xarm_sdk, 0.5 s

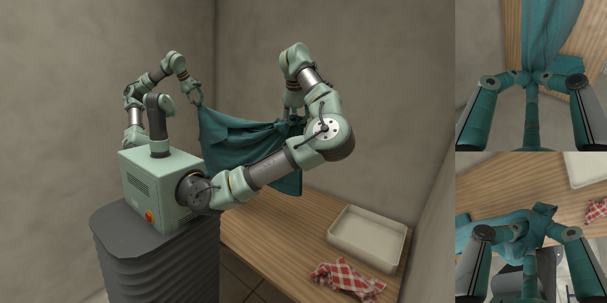R 431 -292 1358, 48 9 -87, -67 -60 -43, 3, tips 0 -12 143, 7 4 142, -9 2 142. L 431 268 1361, 48 -8 -87, -76 -53 -37, 2, tips 0 11 144, 7 -5 142, -8 -2 143. Base. Camera -323 -626 1531, 70 62 -36, 67 -74 2
right.set_servo_cartesian([430.9, -292.4, 1357.6, -153.6, -13.1, -54.7])
right.set_gripper_position(18)
right.move_thumb(0.0, -11.8, 143.2)
right.move_index(6.5, 3.7, 142.0)
right.move_middle(-8.8, 2.5, 141.9)
left.set_servo_cartesian([431.0, 268.3, 1361.2, -157.1, -18.5, -62.6])
left.set_gripper_position(11)
left.move_thumb(0.0, 10.7, 143.5)
left.move_index(6.6, -4.7, 142.4)
left.move_middle(-7.6, -2.4, 142.6)
base.move(0.0, 0.0, 0.0)

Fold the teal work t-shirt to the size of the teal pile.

right.set_servo_cartesian([431.9, -280.8, 1359.8, -154.0, -13.6, -54.6])
right.set_gripper_position(79)
right.move_thumb(0.0, 7.2, 131.1)
right.move_index(-16.3, -9.5, 123.1)
right.move_middle(15.7, -8.8, 123.8)
left.set_servo_cartesian([431.7, 280.1, 1358.9, -157.3, -19.0, -62.5])
left.set_gripper_position(97)
left.move_thumb(0.0, -9.2, 130.6)
left.move_index(-16.2, 9.2, 123.1)
left.move_middle(16.6, 10.0, 123.2)
base.move(-2.7, -12.2, -2.1)
